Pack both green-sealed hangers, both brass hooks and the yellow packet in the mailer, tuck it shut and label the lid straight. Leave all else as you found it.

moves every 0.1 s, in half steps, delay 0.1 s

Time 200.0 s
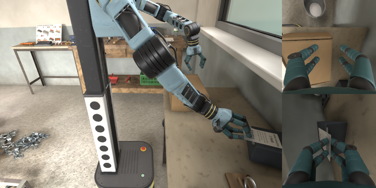C529 R597612367583542463462591518000t518492632i519507631m481506632r481492632e509532358 L582589489521598498597479491054t519535631i519465631m481466631r481535631e535516556

R511442495i500487493m500484491e503466475
R509430495r500515492
R506420497m500485492
R498412500
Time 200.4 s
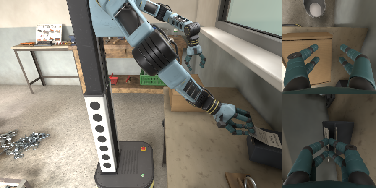C529 R599605366583542463462591518000t518494630i519505630m481504631r481493631e508528355 L582589489521598498597479491054t519535631i519465631m481466631r481535631e535516556

R489406505
R485404508
R487428506
hold
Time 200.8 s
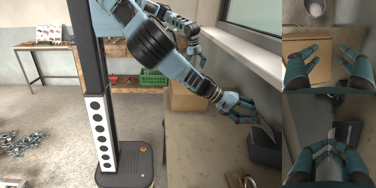C529 R598591367582543463462591518000t518494630i519505630m481504631r481493631e505521349 L582589489521598498597479491054t519535631i519465631m481466631r481535631e535516556

hold
hold
R498496502
hold
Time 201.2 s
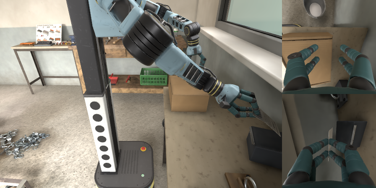C529 R598586367583542463462591518000t518494630i519505630m481504631r481493631e504518347 L582589489521598498597479491054t519535631i519465631m481466631r481535631e535516556

hold
hold
hold
hold
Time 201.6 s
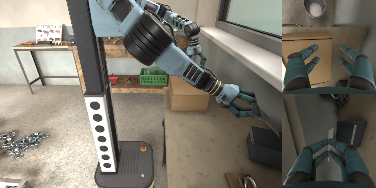C529 R597586367583542463462591518000t518494630i519505630m481504631r481493631e504518347 L582589489521598498597479491054t519535631i519465631m481466631r481535631e535516556

R498498502
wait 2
R481494545500496498500
R464488587500490498500
R450486621498486496500i500489495r500516492
R445484635498484496500
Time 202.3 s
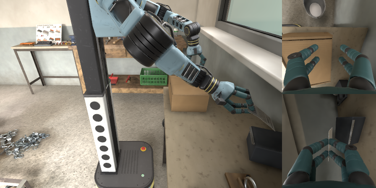C529 R595585374584542465462591517000t518494630i519505630m481504631r481493631e504519347 L582589489521598498597479491054t519535631i519465631m481466631r481535631e535516556

R444484638497484494500e521530526
R444484640499482494500
R442486640500482496500
R442488640500484496500
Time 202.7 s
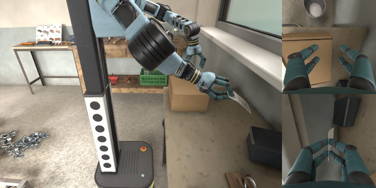C529 R586582396588539472463592512000t518494630i519505630m481504631r481493631e507524351 L582589489521598498597479491054t519535631i519465631m481466631r481535631e535517556

R440492638500484496500
R440496638500486496500
R438500638500486496500e529556575
R438504638500488496500e528556583
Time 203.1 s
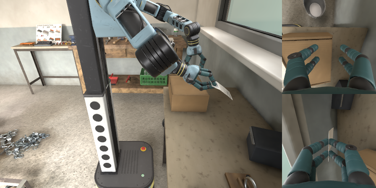C529 R577582418590538479463593509000t518494630i519505630m481504631r481493631e510531359 L582589489521598498597479491054t519535631i519465631m481466631r481535631e535517556

R436506638500488496500
R436508636500488496500
R434508637500488496500
R436508636500488498500
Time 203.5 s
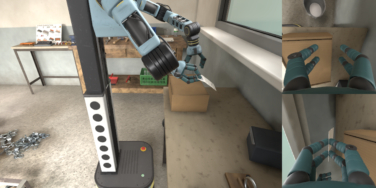C529 R568583439592536485465593506000t518494630i519505630m481504631r481493631e514540372 L582589490521598498597479491054t519535631i519465631m481466631r481535631e535516556

R437510632500488498500
R440514624500490498500
R453528596500492498500
R467542564500494500500 L499500494
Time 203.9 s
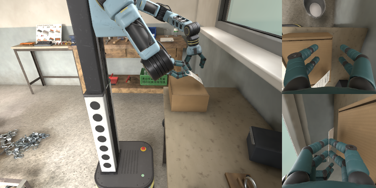C529 R559585460593534490466594504000t518494630i519505630m481504631r481493631e514548389 L582589490521598498597479491054t519535631i519465631m481466631r481535631e535516556

R478552533501496510500 L500506468
R484554514503498522500e495506511 L503514437
R488546503504498536500 L504518413
R490536499505498546500 L504522401e530516414
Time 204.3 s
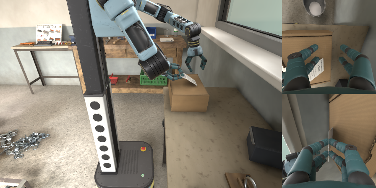C529 R555593466591540492461592504000t518494630i519505630m481504631r481493631e511551397 L583590485521598498597479491054t519535631i519465631m481466631r481535631e537517553

R492526499506498550500 L504522401
R492520499506500550500 L505524407498500500500
R492512501504500536500 L502526429
R494506501503500522500 L501532454
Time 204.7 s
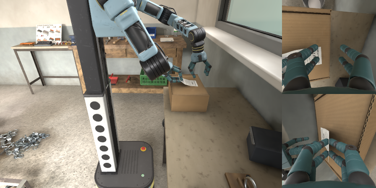C529 R554598466578562493439579506000t518494630i519505630m481504631r481493631e512551395 L584594470520598498598480491054t519535631i519465631m481466631r481535631e541520540

L497536476
Rm500486493r500517491 L495536491
L484526498
L472516501
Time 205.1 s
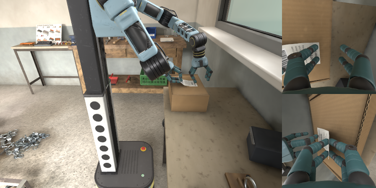C529 R554598466574567494434574506000t518494630i519505630m481504631r481493631e512551394 L584599466520598498598480491054t519535631i519465631m481466631r481535631e541523533

L462508502
Rt500507497i500492497m500489495r500513494 L458508503
Rt500502499i500497499m500496498r500504498 L468506504i500496501m500498501
Rt500499500i500501500m500501500r500499500 Li500495501m500497501
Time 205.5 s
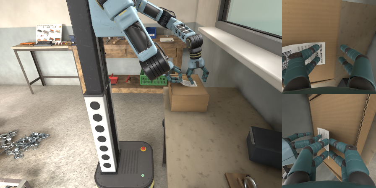C529 R553598466574567494433574506000t518494630i519506630m481505631r481493631e512551394 L579600466520598497598480491050t519535631i519469630m481468631r481535631e540524535

Rt500497500i500503500m500503500r500497500 Li500494501m500496501
Rt500495500i500505500m500505500r500495500 Li500493501m500495501
Rt500488500i500512500m500514500r500489500 Li500492501m500494501
Rt500491500i500510500m500515499r500491500 Lm500493501
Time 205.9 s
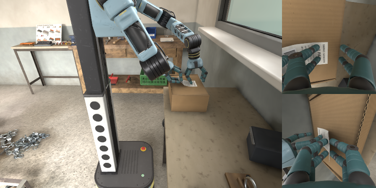C529 R553598466574567494433574506004t518489631i519510630m481509631r481489631e512551394 L578600466520598497598480491050t519535631i519469631m481469631r481535631e540524536

Rm500514499 Li500491501
Rm500509499 Li500491501m500493501
Li500491501m500493500
Ri500500501
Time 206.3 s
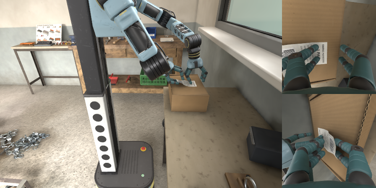C529 R554598466574567494434575506021t518482631i519518630m481523630r481482631e512551394 L578600466520598497598480491053t519535631i519466631m481466631r481535631e540524536

Rm500501500
Rm500499500
Rm500498501
Rm500497501
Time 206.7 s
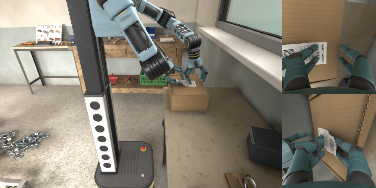C529 R553598466574567494434574506021t518482631i519518631m481523630r481481631e512551394 L578600466520598498598480491053t519535631i519466631m481463631r481535631e540524536

Rm500497501 Li500492500m500497500
Rm500497500 Lm500498500
Rm500497500
Rm500497500 Lm500499501
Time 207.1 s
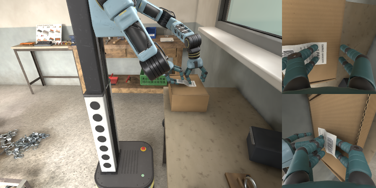C529 R553598466574567494433574506021t518482631i519518631m481520631r481481631e512551394 L578600466520598498598480491054t519535631i519465631m481463631r481535631e540524536

hold
R500500498
Li500494501m500499501
Li500495501m500500501
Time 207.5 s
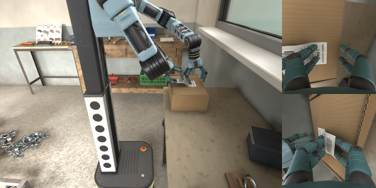C529 R553598466574567494434574506021t518482631i519518631m481518631r481481631e512551394 L578600466520598497598480491056t519535631i519463631m481464631r481535631e540524536

Li500496501
hold
hold
R486494500 Li500497501m500500499
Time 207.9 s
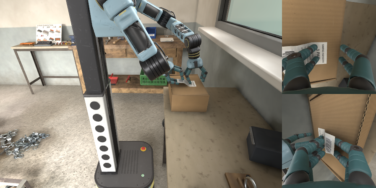C529 R553598466574567494434574506021t518482631i519518631m481518631r481481631e512550394 L578600466520598497598480491055t519535631i519464631m481464632r481535631e540524536

R474490501
R461482497500500502500 Li500497500
R453476491500500504500m500501500 Li500498500m500501500
R443466479501500506500
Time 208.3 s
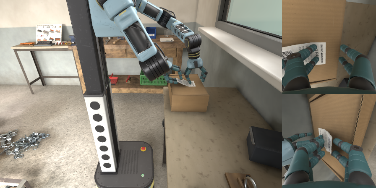C529 R550597466574567494433574506021t518482631i519518631m481517631r481481631e511551394 L578600466519598498598481491057t519535631i519462631m481465631r481535631e540524536

R441462461499500510500m500502500 L496506502i500501501
R454466433499500512500 L482506502i500502501
R473474405500500516500 L468506504i500503501
R490482380500500518500 L454506505500500498500
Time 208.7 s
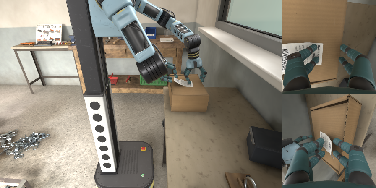C529 R542592459570571494430571506021t518482631i519518631m481518631r481481631e509551388 L576600466520598498598480491054t519535631i519465631m481465631r481535631e540524536

R502488365502500518500 L446506506i500498501
R514492359502500518500 L442504505m500498500
R526498360500500518500 L440504505i500494501
R542502364500500520500 L440504507
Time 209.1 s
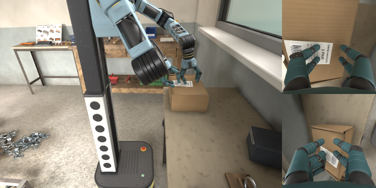C529 R543590439563578495423563507021t518482631i519518631m481519631r481481631e506543368 L569601467520598498598480491049t519535631i519470631m481467631r481535631e539525539

R555506369500502520500 L444504505i500492500m500497500
R565508371502502520500 L458504487i500492500
R566508379502502518500 L474504471i500492500m500500501
R550504410502500514500 L502502470
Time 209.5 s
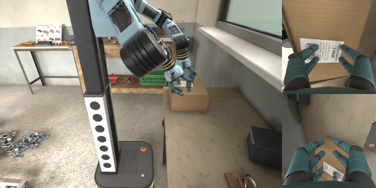C529 R551592418554584496416554507021t518482631i519518631m481519631r481481631e501528351 L561601466520598498598480491052t519535631i519466631m481465631r481535631e537527541

R528502446501500508500 L527502477
L549502486
L558502493
L564502496i500502501m500501500
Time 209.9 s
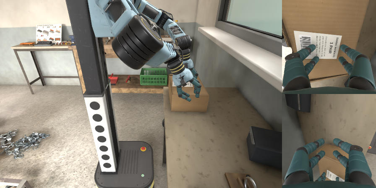C529 R556592409550587496414550508021t518482631i519518631m481519631r481481631e499520345 L565601462519598498598481491061t519535631i519458631m481465632r481535631e538527536

L564504498i500505501
L564504498i500508501
L564504498i500511501
L566504498i500513501
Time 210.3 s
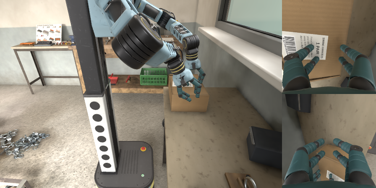C529 R556592409550586496414550508021t518482631i519518631m481519631r481481631e499520345 L574600461518598499598481491064t519535631i519455631m481465632r481535631e540526532

L562506499i500515500
L546506501i500516500
L528506501i500515500
Li500513500
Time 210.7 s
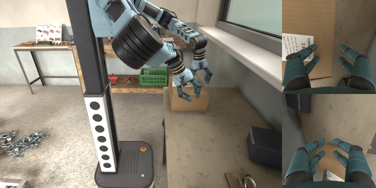C529 R556592409550587496414550508021t518482631i519518631m481519631r481481631e499520345 L583600460519598499598481491054t519535631i519465631m481464631r481535631e541525528

Li500500499m500503500
Li500495500m500505500
Li500493500m500506500
L500502504t500506500i500489500m500501500r500506500
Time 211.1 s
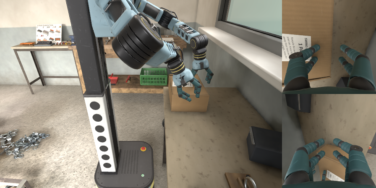C529 R556592409550586496414550508021t518482631i519518631m481519631r481481631e499520345 L584600460519598497598481491050t519535631i519469631m481461631r481535631e541525528

L493488505502500500500t500508500i500489500m500498500r500508500
L479472509502502502500i500491500m500497501
L447472514501508508500i500493500m500496500
L416482520502512516500i500497500m500497500e499492540
